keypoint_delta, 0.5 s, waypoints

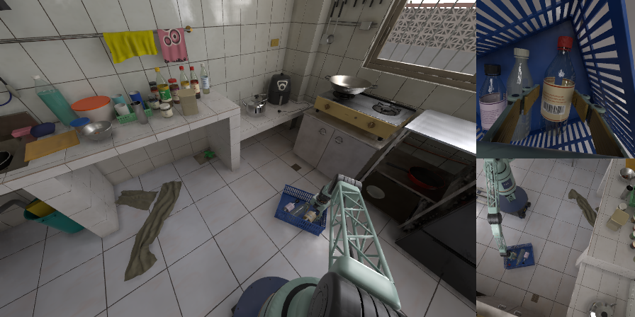R 666 1388 688, -8 100 -5, 58 0 -81, 88. Base. Head -4 44. Camera 1450, 0 69 72, 100 0 0

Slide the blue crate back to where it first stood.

R503301501 B500500500
